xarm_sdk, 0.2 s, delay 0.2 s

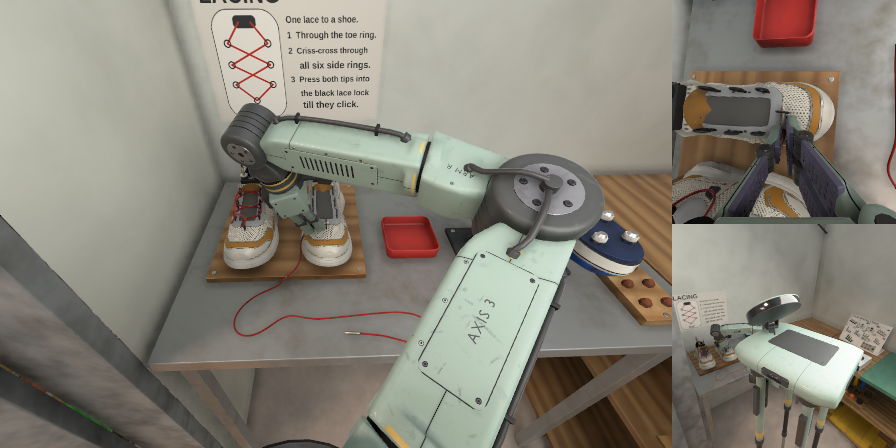R 703 -117 100, 17 -36 -92, -96 16 -24, 5. Base. Head -17 41. Camera 236 -25 516, 72 -22 -66, -29 -96 0
arm.set_servo_cartesian([703.4, -116.7, 99.9, -165.3, -18.2, -104.1])
arm.set_gripper_position(33)
base.move(0.0, 0.0, 0.0)
head.move(-17.1, 41.3)

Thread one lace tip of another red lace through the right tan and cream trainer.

arm.set_servo_cartesian([702.9, -117.6, 97.8, -165.9, -21.5, -105.5])
arm.set_gripper_position(139)
base.move(-0.1, 0.0, 0.0)
